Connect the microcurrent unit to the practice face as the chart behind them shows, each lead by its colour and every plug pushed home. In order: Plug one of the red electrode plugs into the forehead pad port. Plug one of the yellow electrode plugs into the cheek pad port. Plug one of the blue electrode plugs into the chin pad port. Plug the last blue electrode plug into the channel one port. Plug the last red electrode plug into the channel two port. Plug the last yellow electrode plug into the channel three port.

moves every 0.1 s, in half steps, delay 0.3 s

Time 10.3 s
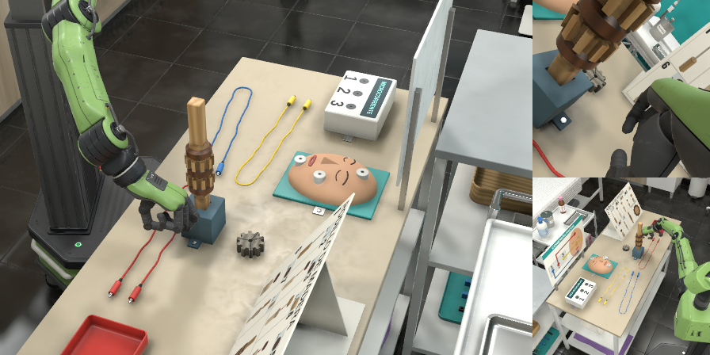C540 R456768533502598482599496489012t517528607i518566607m506543574r490540566e407698605

hold
hold
R483500490498502504500
R462502478495504508500
R437506467491508511500
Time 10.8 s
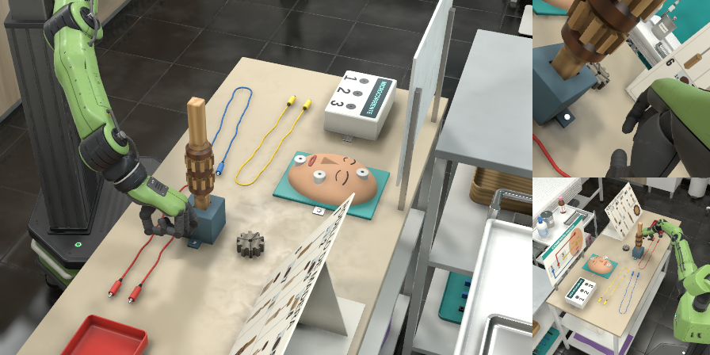C540 R456769533502598482599496489012t517528607i518566607m506543574r490540566e407699605

R423514464490508515500
R429518470490508515500
R444518480493506513500
R461512490493504509500
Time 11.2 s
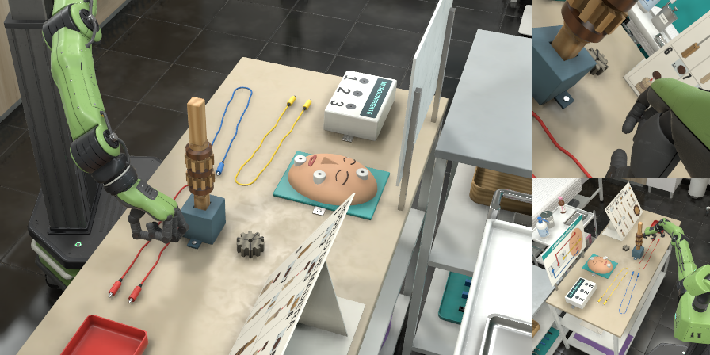C540 R446770527495597478599502485012t517528607i518566607m506543574r490540566e405702605

R472508495495504506500
R486504497
hold
hold
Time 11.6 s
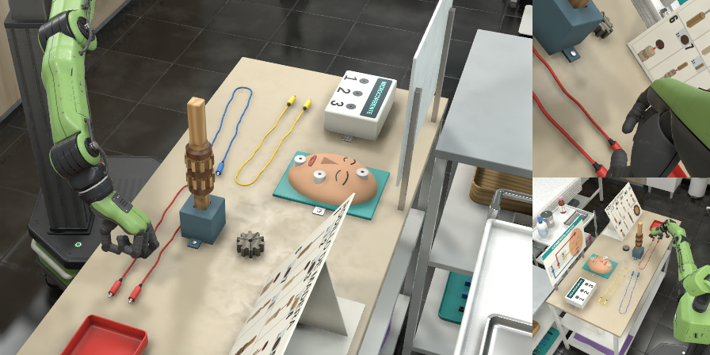C540 R435773523486595473598509480012t517528607i518566607m506543574r490540566e403702605

hold
hold
hold
R498506498496502500500
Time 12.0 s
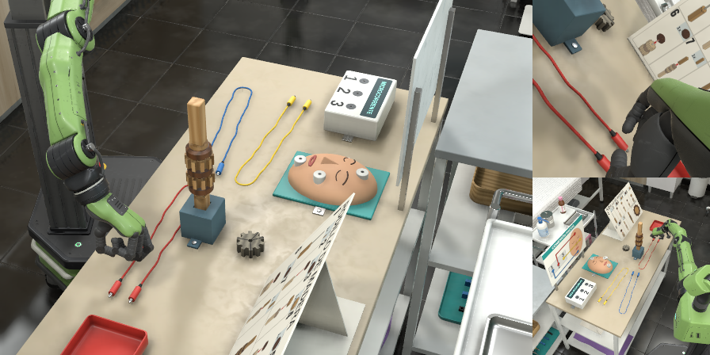C540 R434774522485595473597509480012t517528607i518566607m506543574r490540566e403703605

R497514494492502499500
R493520489488504499500
R490526485486506499500
R490526483486508501500
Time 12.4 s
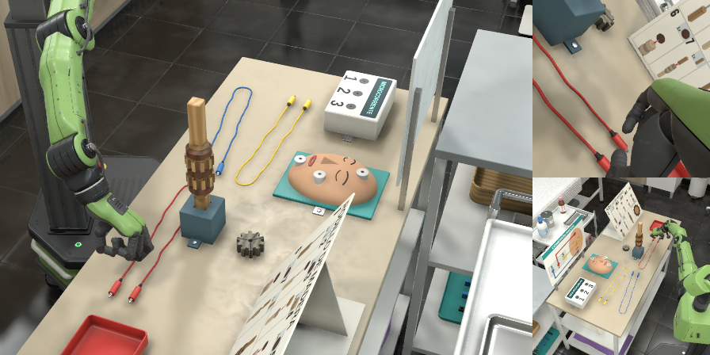C540 R434775522485595471597509479012t517528607i518566607m506543574r490540566e402702605

R490526485486508501500
R489528487484508500500
R491526491484506498500
R494522497488504499500
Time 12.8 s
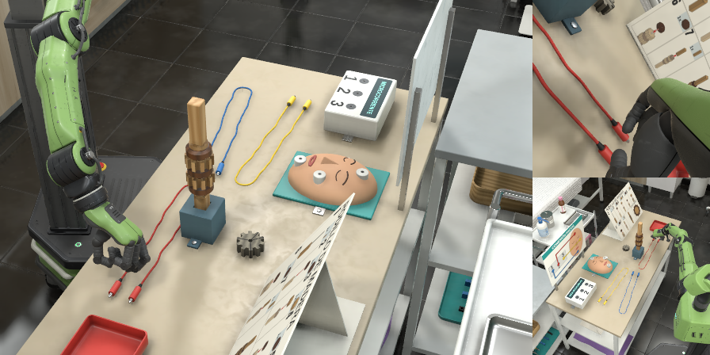C540 R432779519484592464596506474012t517528607i518566607m506543574r490540566e400704605

R498516502492502499500
R502512502494502499500
R500510502
R496510502
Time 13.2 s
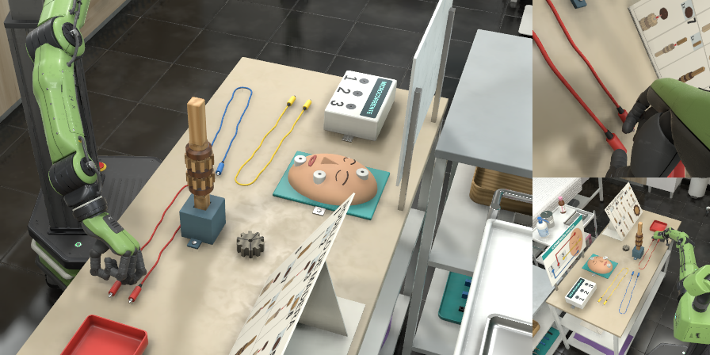C540 R430785517483588455595503469012t517528607i518566607m506543574r490540566e397707605

R494508501
R494508503
R496506504498500500500
hold
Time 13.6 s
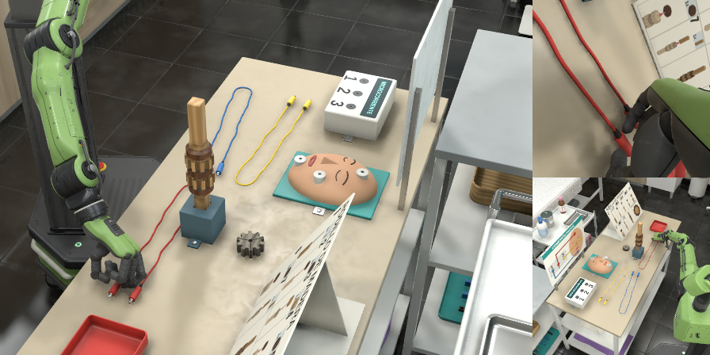C540 R430787517483586453595502468012t517528607i518566607m506543574r490540566e395708605

R498506502
Ri500499501
hold
hold
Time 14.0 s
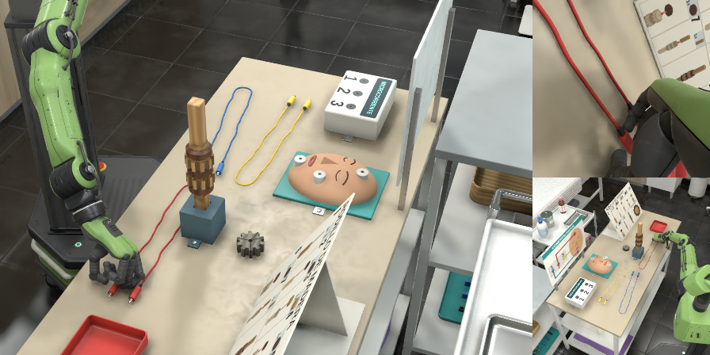C540 R429788517483586452595501468012t517528606i517567607m506543574r490540566e395709605

Rt500504500i500496501
Rt500505500i500495501
hold
Ri501495500
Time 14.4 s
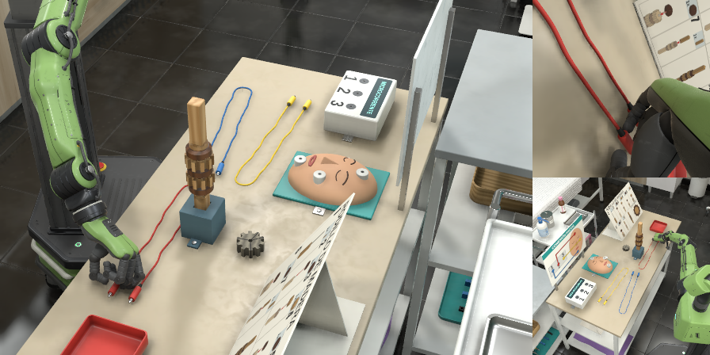C540 R429788517483586452595501468012t517528607i517566608m506543574r490540566e395709605

Ri501495500
R496506502t501501500i501495500
Rt500502500i500495500
Rt500503500i500496501
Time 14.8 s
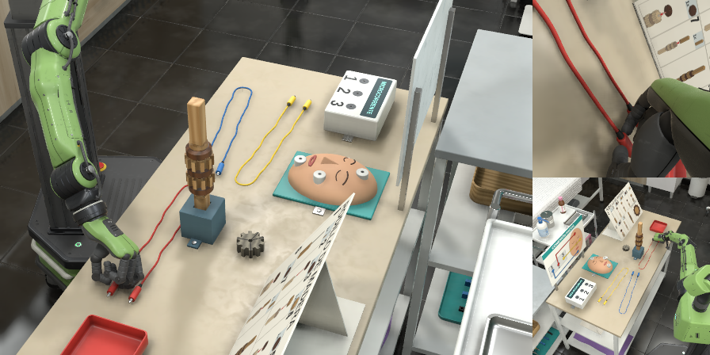C540 R429788517483586452595501468005t517533607i518562608m506543574r490540566e395709605

Rt500501500i500500501
Rt501501498i501497498m500500499r500500499
Rt501505497i501494497m500500497r500500497
Rt501508496i501492496
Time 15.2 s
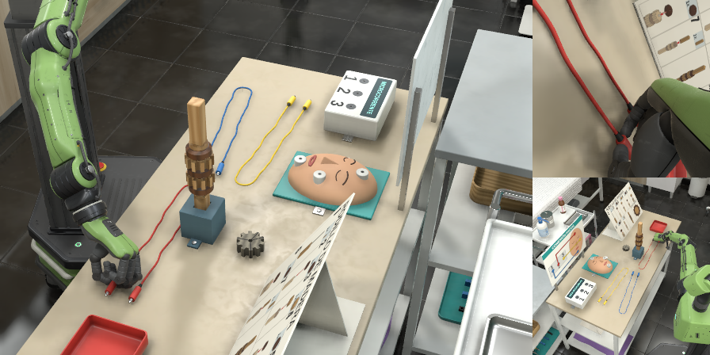C540 R429788517483586452595501468002t517534607i518559608m506543574r490540566e395709605

Rm500500497r500500497
R498502500502500500500t501508496i501492496m500500497r500500497
R498498500504500500500m500500497
R498490500506498501500t501508496m500500497r500500497
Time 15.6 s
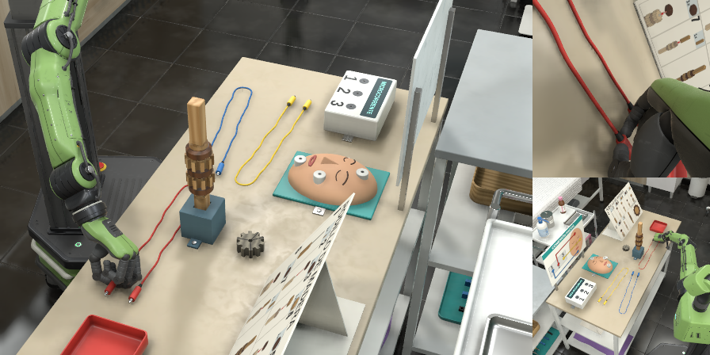C540 R429788517483586452595501468001t517535606i518558607m506543571r490540563e395709605

R500480500508496503500t501507497i502493497m500500497r500501497
R502472502510496501500t501504498i501495498m500500497
R505470507512496499500t500503499i500496499m500500497r500501497
R505470509514494499500i500496499m500501498r500501498
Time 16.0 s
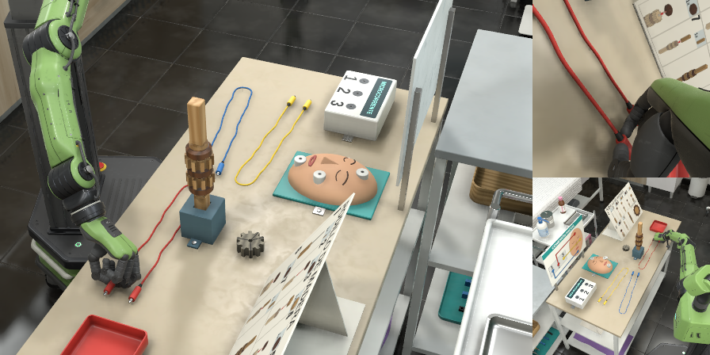C540 R429786517483588455595503470001t518535606i518558607m506543567r490541559e396708605

R507470511516492500500
R507472515516494500500m500501499r500501499
R507472515516494502500
R505474515514494501500
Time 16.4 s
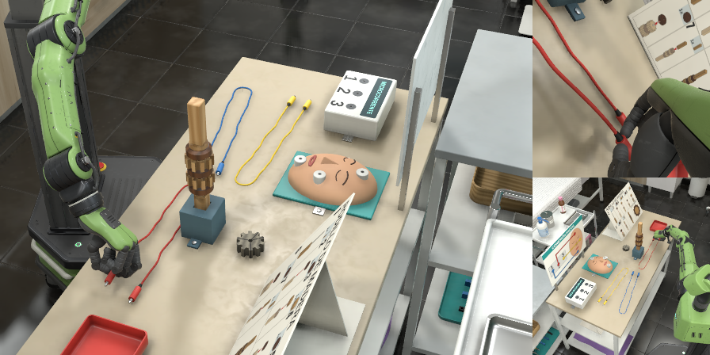C540 R430781519485591463596505474002t517534606i518558608m506544564r490542557e398705605

R501482510510496501500
R501486508506498501500
R501490506504500500500
R502494504502500500500
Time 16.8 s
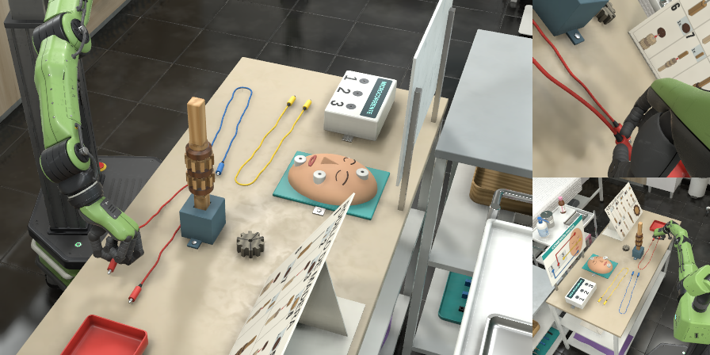C540 R431775522485595473597509479002t517534606i518558608m506545564r490543556e401704605

hold
hold
hold
R501496512506498497500
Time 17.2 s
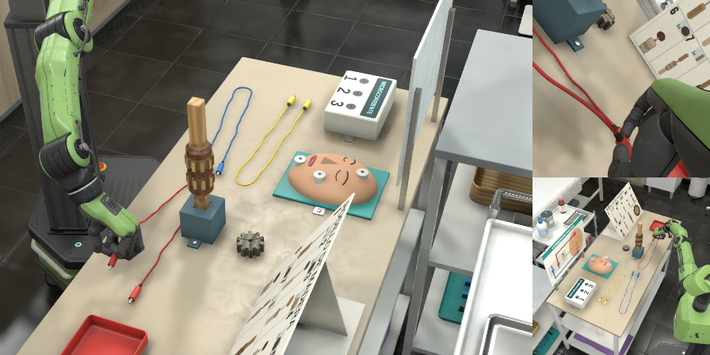C540 R431774523485596475597510480002t517534606i518558608m506545564r490543556e402704605

R503494524513494491500
R506488539521490488500
R507484553530486485500
R507480567536484482500i501496497
R508480579540480478500t501505498i501495497
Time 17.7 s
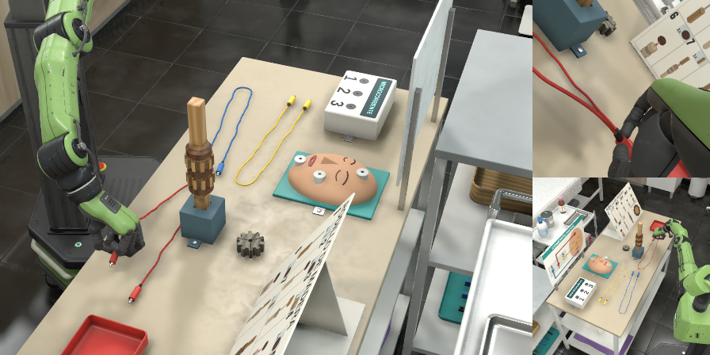C540 R432773526490598481598507483002t517534606i518558608m506545564r490543556e401704605

R509478587543478476500t501506497i501494496
R512480594545476477500t501507497i501493496
R514486598546476479500t501508496m500501499
R520490601546476479500i502492496
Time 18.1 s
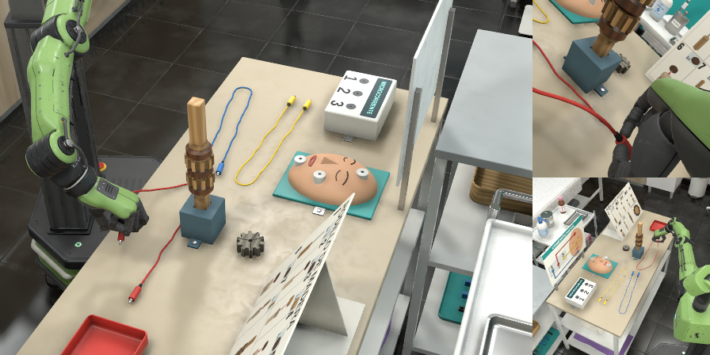C540 R434769542504600507600496497002t518534606i518558607m506545564r490543556e399707605

R528496601546476481500i502492495r500501500
R534502600546478485500t501509496i502491495
R540508599544480486500
R546512597539482488500
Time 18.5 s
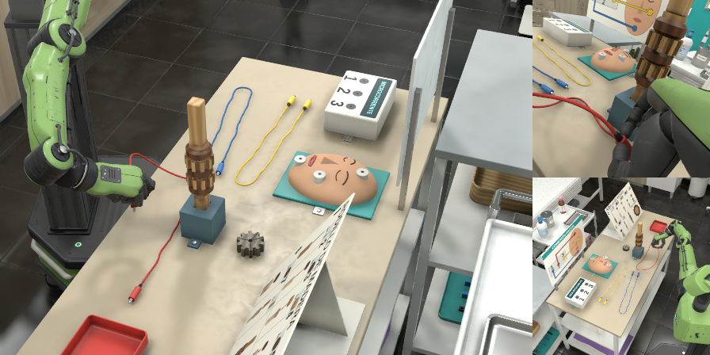C540 R438766563515590541597479510002t518534606i519558607m506545563r490543556e397710605

R553514594535486490500
R559514593531490493500
R563514589527494495500
R566512585525498495500
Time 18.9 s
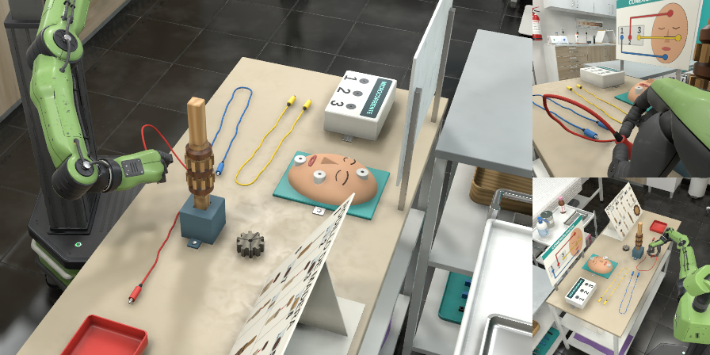C540 R447767585514571569593466516002t518535606i519558607m506546563r490544556e395714606

R572510582521502494500
R576508578517506494500
R581504573515510493500
R584498567513514495500
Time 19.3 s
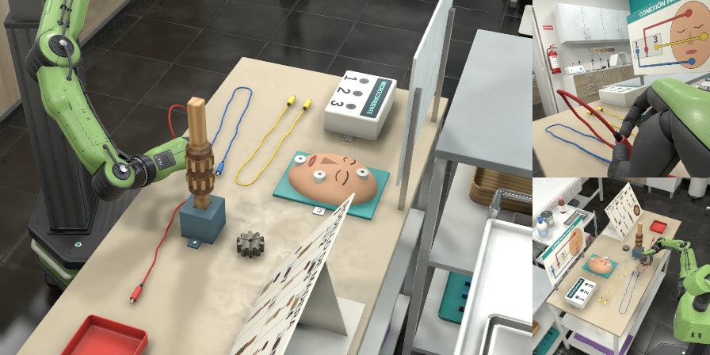C540 R460769605514556582590459513002t518535606i519558607m506546563r490544556e394718607

R588492559511518495500
R593488552509524493500
R598484540509528493500
R602478527509534493500
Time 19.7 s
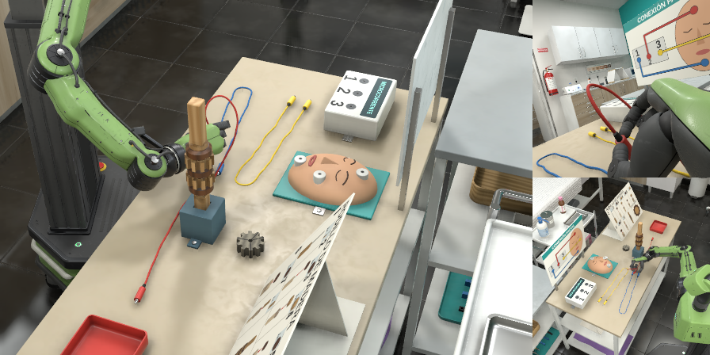C540 R475769619520547586589455503002t518535606i519558607m506546563r490544556e393723609

R603474511507538495500
R599470496507542495500
R596470482506546497500
R594470468506548497500
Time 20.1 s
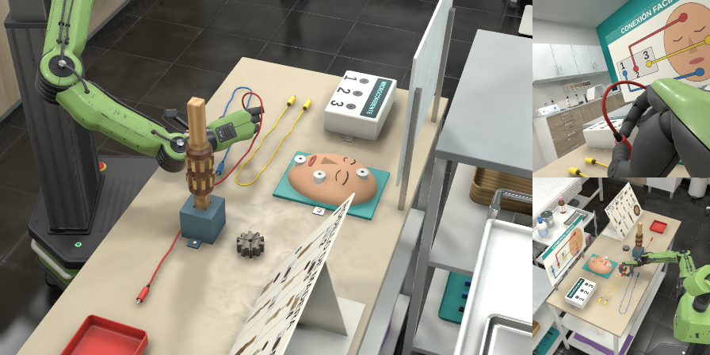C540 R498764629541538583585451480002t518535606i519558607m506546563r490544556e396733612

R589472455508550499500
R586474445510552501500
R579476434510554503500
R574480425512554505500
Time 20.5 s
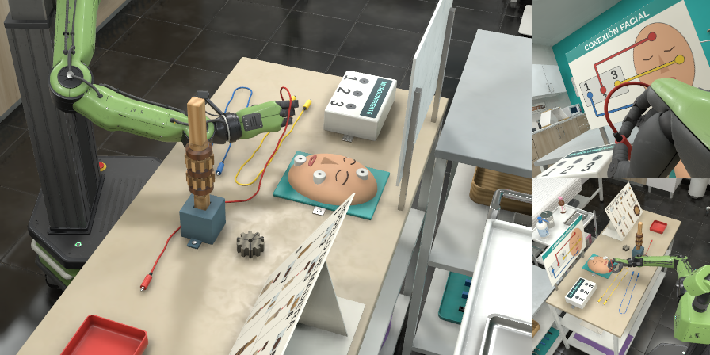C540 R519757624566533567573451452002t518535606i519558607m506546563r490544556e402741617

R569488421513554507500
R565496420517554512500
R558502424518552516500
R552508427522550520500
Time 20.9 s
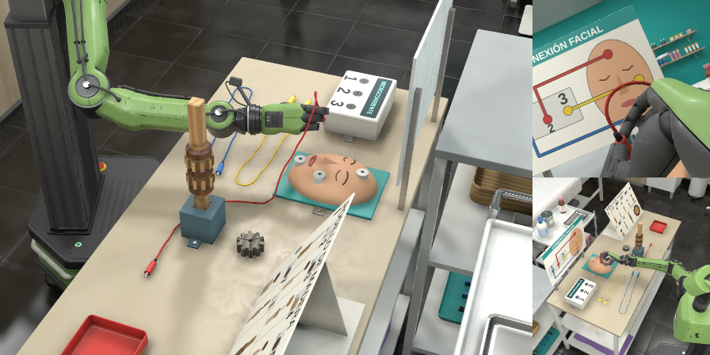C540 R536752609586530541551458425002t518535606i519558607m506546563r490544556e413748623

R547516438523546527500
R543522452527542529500
R535524471525532529500
R526526487522522524500
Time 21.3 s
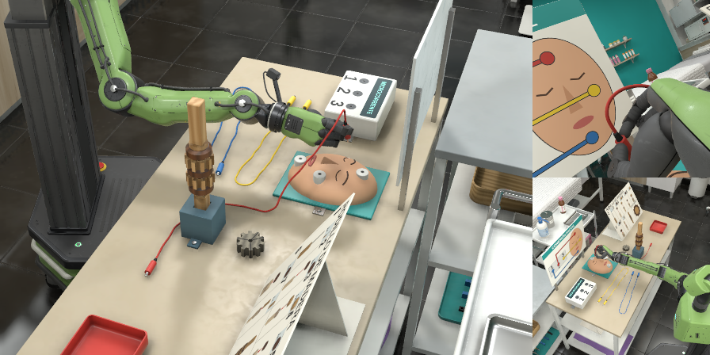C540 R548753593592537513524475406002t518535606i519558607m506546563r490544556e430751631

R515528495514512518500
R508530499509506513500i501492496
R502526500505502507500t500507497i500493497
R498518500502500502500t500504498i500496498
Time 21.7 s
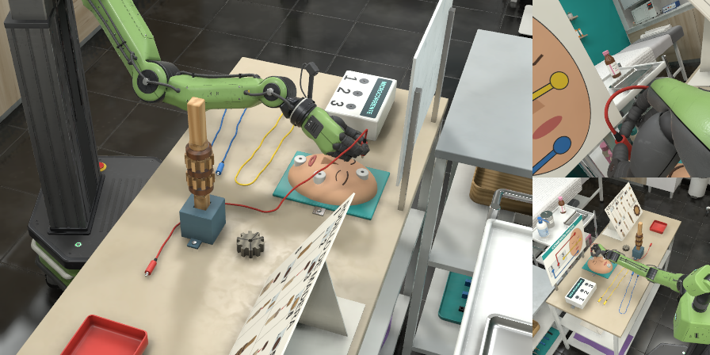C540 R555759588585552503507494400002t518535606i519558607m506546563r490544556e444747637

R498508500
Rm500499501
R500500500r500499500
hold
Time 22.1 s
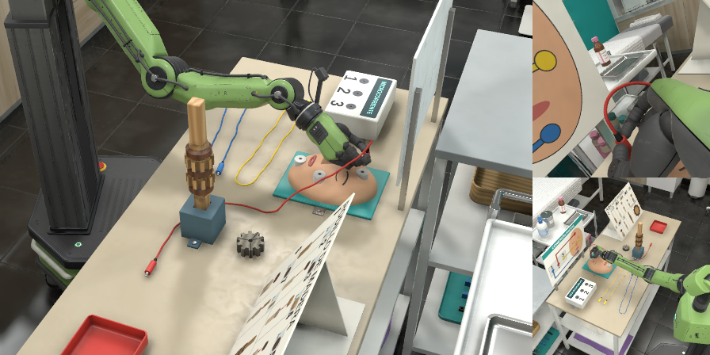C540 R556764588583556503506497400002t518534606i518558608m506546563r490544556e445747639

hold
R500502500498498500500
R498504500494496499500
R498508500
R500512500498498500500
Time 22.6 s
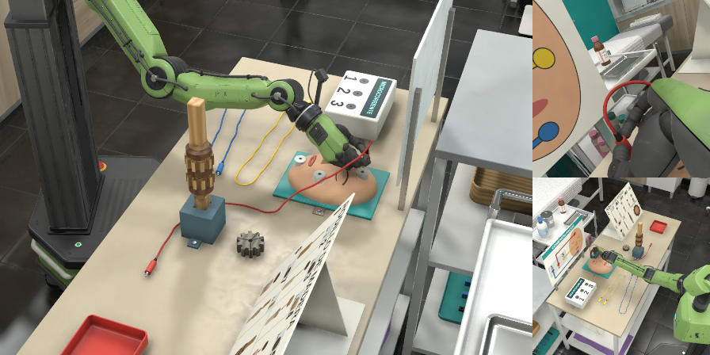C540 R556764588583556504506497400002t518534606i518558608m506545563r490543556e445747639

R500512500
R500508500
R500506500
R500506502
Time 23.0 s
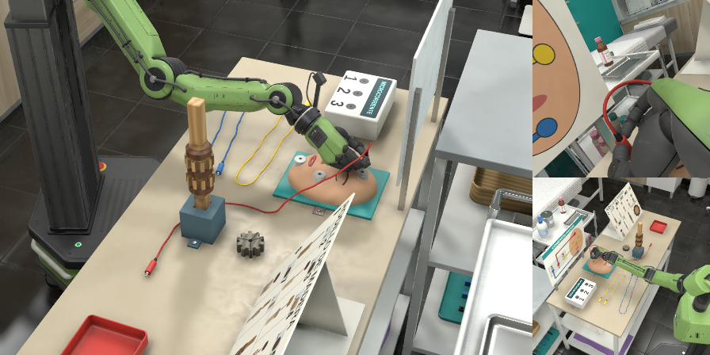C540 R555766588583556504509495401002t518534606i518558608m506545563r490543556e445748639

hold
R500506500500500502500
hold
R500504500500500500500t500505498i501495498
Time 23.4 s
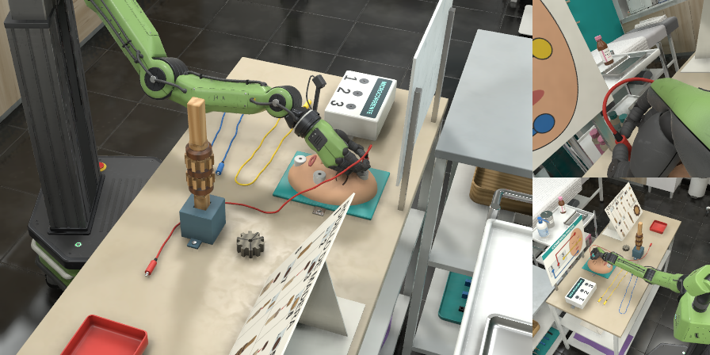C540 R555767588583555504509495401002t518534606i519558608m506545564r490543556e445748639

Rt500506497i501494497
Rt500507497i501493497m500500499
Rt500510495i502490495
R498502500500500504500t501516491i503485491m500500501r500500501
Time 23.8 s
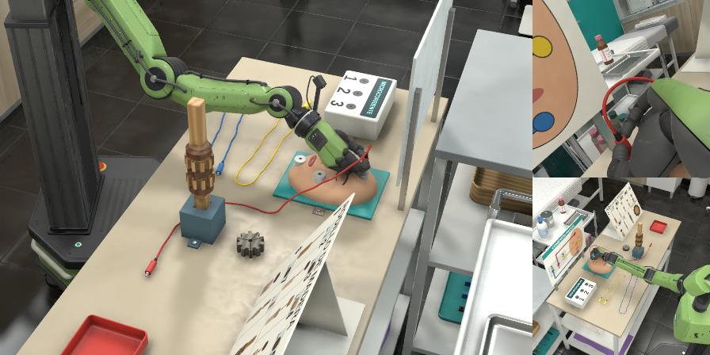C540 R555767588583556504509494401002t518534606i519558608m506545564r490543556e445748639

R498504500499502508500t502520488i504481487m500500501
R496504500499502510500r500501500
R496506500499502510500t502521487m500501499
R496508500499502510500
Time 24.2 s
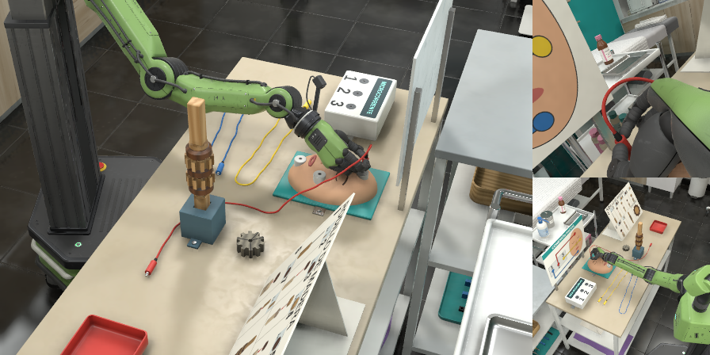C540 R555767588582557504509494401002t518534606i519557608m506544563r490543556e445748639

R496510502501500510500t501521487
hold
hold
hold
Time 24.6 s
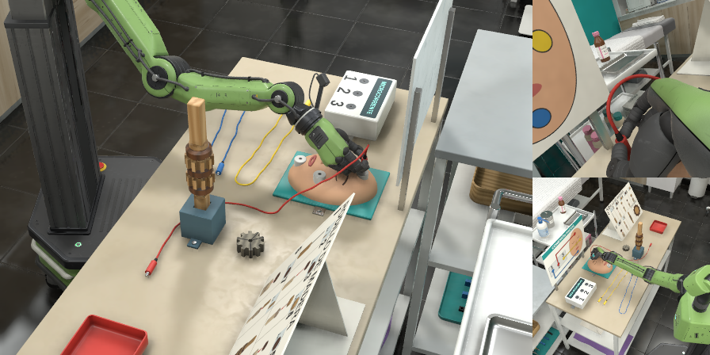C540 R555768588578563503509494401002t519535607i519557608m506545563r490544556e447747639

hold
hold
R496510500
R496512500
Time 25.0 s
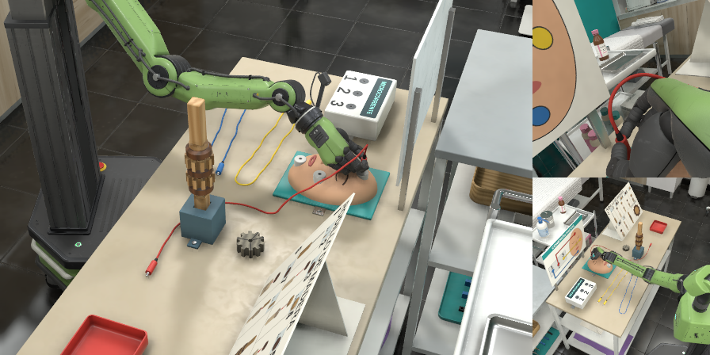C540 R554768588577563503509494401002t519535607i519557608m506545563r490544556e447747639

R496516500
R496520502
R496522502
R496524502
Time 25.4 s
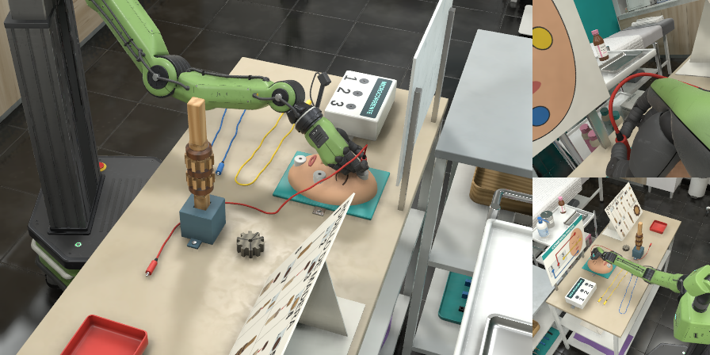C540 R554768588577563503509494401002t519535607i519557608m506545563r490544556e446747639

R498524502
R498524502
R498526502
R498526502t498520488i504480486
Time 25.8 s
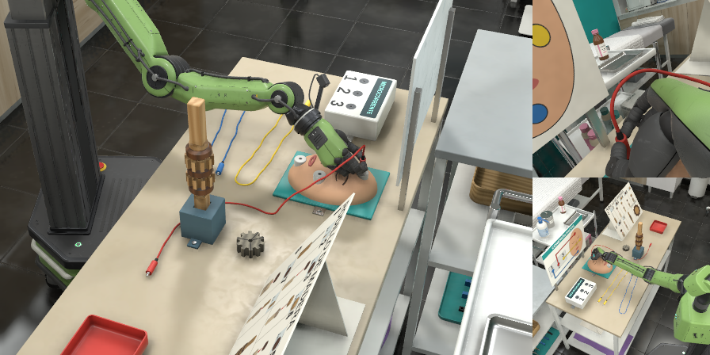C540 R554769588577563503509494401002t520535606i519558608m506545563r490544556e446747639

R498526502502500504500
hold
R500526500t500520487i504480487
hold
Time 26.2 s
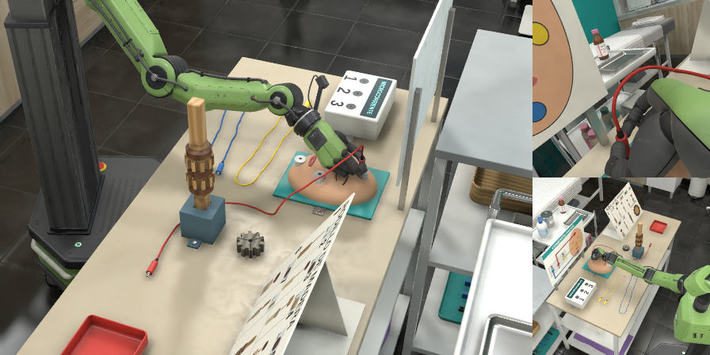C540 R554769588578563503509494401001t521535606i519558608m506545563r490544556e446747639

hold
hold
hold
R500512502
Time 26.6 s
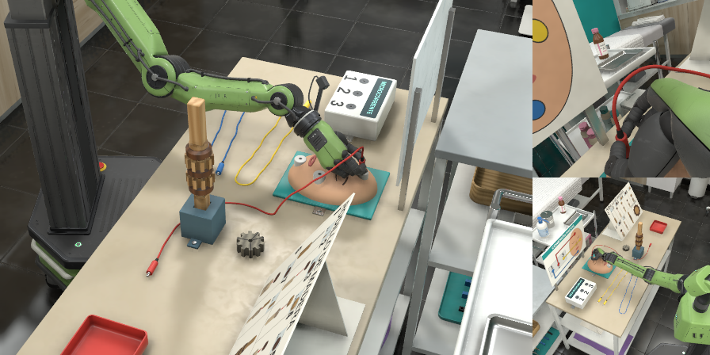C540 R554770588577564503509494401001t522535606i519558608m506545563r490544556e446747639

R500508502
R502504502
R502500502
R502498502
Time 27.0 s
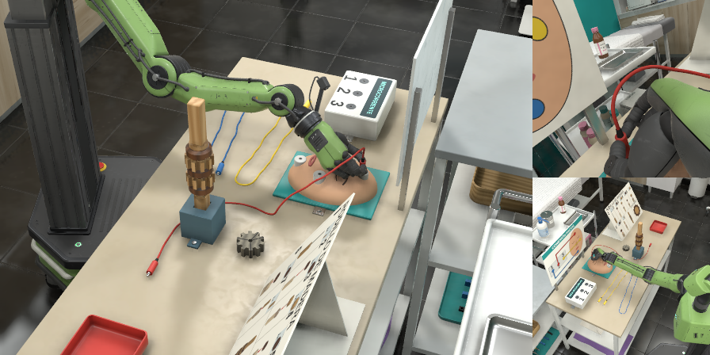C540 R554770588577564503509494401001t522536606i518558608m506545563r490544556e446747639

R502496502
hold
Rt498516490i504484489m500500499r500500499
hold
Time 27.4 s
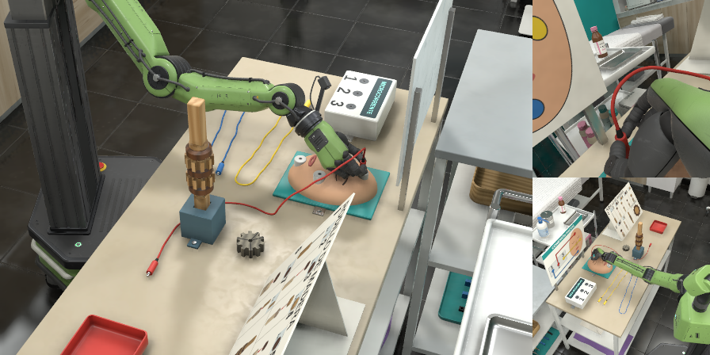C540 R554770588576565503509494401001t522536606i518558608m506545563r490544556e447747639

Rt498514492i503485491
Rt499516490i504483489
Rt498513493i503486492
Rt498509495i502490494
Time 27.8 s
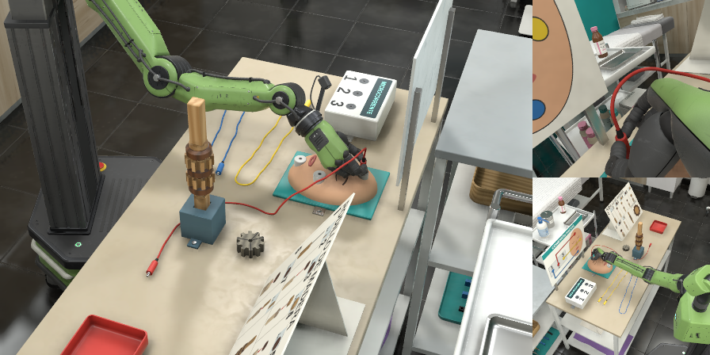C540 R554770588576564503509494401001t521536606i518558608m506545562r490544555e447747639

R498498502500500500500
Rt499504498i501495498
Rt501500500i499500500
Rt500498500i499502500
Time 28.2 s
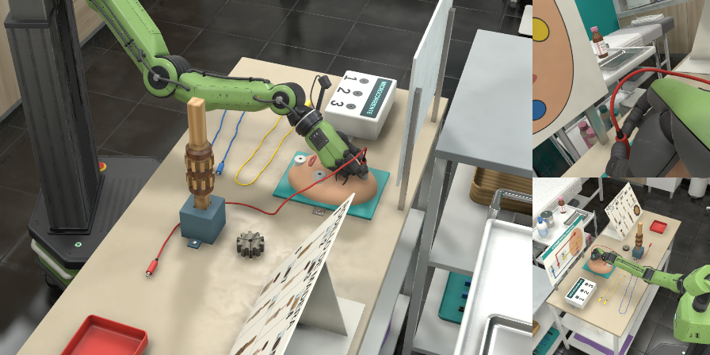C540 R554770588577564503509494401001t520535606i518558609m506545562r490544555e447747639

Rt501497500i500503500
Rt500496499i499504499
Rt499493500i499507499m500499504r500498503
Rt498496500i499505499m500498507r500499505
Rm500499508r500499505
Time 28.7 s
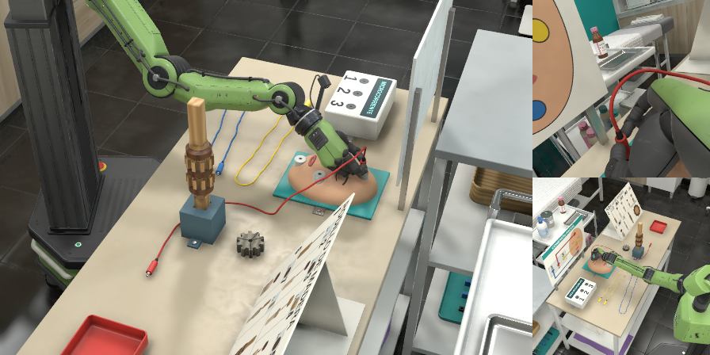C540 R554770588577564503509494401005t520533607i518561609m506545562r490544555e446747639

Rt498500500m500499507r500499506
Rm500500505r500499505
R498496500m500500504r500499504
R494490501r500499503
